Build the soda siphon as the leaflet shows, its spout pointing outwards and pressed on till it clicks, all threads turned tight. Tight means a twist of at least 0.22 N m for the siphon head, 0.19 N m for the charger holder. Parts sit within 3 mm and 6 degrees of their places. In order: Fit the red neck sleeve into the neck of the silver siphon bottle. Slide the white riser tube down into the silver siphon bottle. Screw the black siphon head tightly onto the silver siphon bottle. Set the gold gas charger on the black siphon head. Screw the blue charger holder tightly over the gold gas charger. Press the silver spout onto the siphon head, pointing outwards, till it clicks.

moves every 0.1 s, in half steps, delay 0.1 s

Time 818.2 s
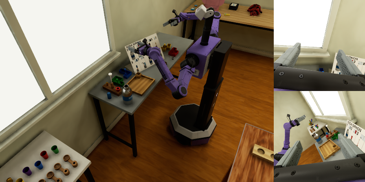C543 R561711701424507435441535573094e686713738 L481700591428507569569502572094e564753509

hold
R500494500 L500494500
R500482500e500482500 L500482500e500482500
R500464500e500464500 L500462500e500464500
R500446500e500448500 L500446500e498448500
R502436500e500442498 L502436500e494442501
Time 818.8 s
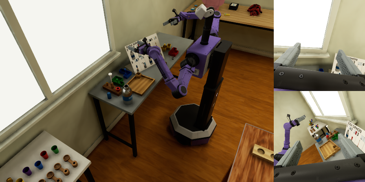C543 R561708701424507435441535573094e686710738 L481697591428507569569502572094e563750509

R500438500e500444498 L502440500e496444501
R500448500e500450500 L500448500e498450500
R500454500e500452500 L500454500e502452500
R500462500e500456502 L500460500e506456499
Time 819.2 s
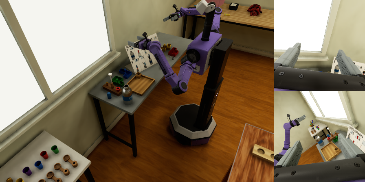C543 R561698701424507435441535573094e686701737 L482687591428507569569502572094e563741509

R500476500e500468502 Le508468499
L500490500
hold
hold
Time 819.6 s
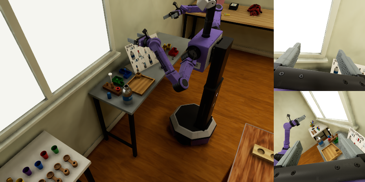C543 R561693701424507435441535573094e686695738 L482682591428507569569502572094e564735509

R492504499513498508500
R485510496530496516500
R477518493550492526500
R473522492567490534500
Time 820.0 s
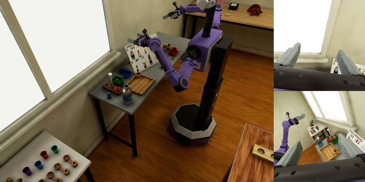C543 R560694701424508435439527574094e685694738 L481682591428507569569502572094e564735509

R471526492576486540500
R471524494582482544500
R475524495582478544500
R477522497582476544500
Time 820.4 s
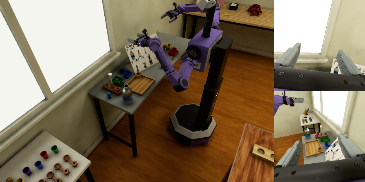C543 R555698699426520435432481571094e679691738 L481682591428507569569502572094e564735509

R479522497582474544500
R479520497580474544500
R482518498580470544500
R482518498580468542500e472496502
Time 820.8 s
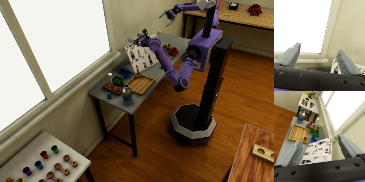C543 R551702699429532437435434539094e674688738 L481682591428507569569502572094e564735509

R482518500580466542500
R482518500578464540500
R482516500578460540500
R482516500578458540500
